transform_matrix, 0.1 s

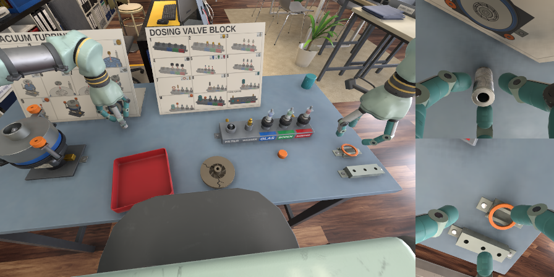R 378 -473 101, 0 1 -100, -5 -100 -1, 60, tips 0 -38 146, 33 19 146, -33 19 146. L 566 263 46, 0 1 -100, 85 -53 -1, 33, tips 0 24 147, 21 -12 147, -21 -12 147. Base. Head -6 52. Camera 100 -9 488, 61 -6 -79, -10 -99 0
right matrix: 0.999 -0.050 0.002 0.378 -0.050 -0.999 0.005 -0.473 0.002 -0.006 -1.000 0.101; gripper: 0.060; thumb: 0.000 -0.038 0.146; index: 0.033 0.019 0.146; middle: -0.033 0.019 0.146
left matrix: 0.534 0.846 -0.002 0.566 0.846 -0.534 0.008 0.263 0.005 -0.005 -1.000 0.046; gripper: 0.033; thumb: 0.000 0.024 0.147; index: 0.021 -0.012 0.147; middle: -0.021 -0.012 0.147
base: 0.000 0.000 0.000
head: -0.102 0.908

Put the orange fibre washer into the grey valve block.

right matrix: 1.000 0.003 0.000 0.365 0.003 -1.000 -0.002 -0.507 0.000 0.002 -1.000 0.073
left matrix: 0.534 0.846 -0.002 0.566 0.846 -0.534 0.007 0.263 0.005 -0.005 -1.000 0.046; index: 0.022 -0.012 0.147
head: -0.100 0.908
